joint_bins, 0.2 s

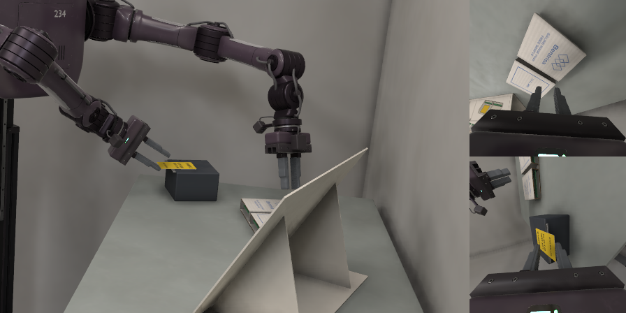R joints 87 5 -125 116 3 -54 11, 351 200 90, 50 70 -51, -29 -42 -86, 30. L joints 81 42 -81 59 -69 -3 94, 674 300 97, 31 -16 -94, 20 97 -10, 25. Torso joints 724. Base. Camera 1617 -1197 617, -58 78 -26, 78 62 10

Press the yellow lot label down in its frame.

128 128 129 128 127 128 128 0 128 128 128 128 128 128 128 58 128 128 128 128
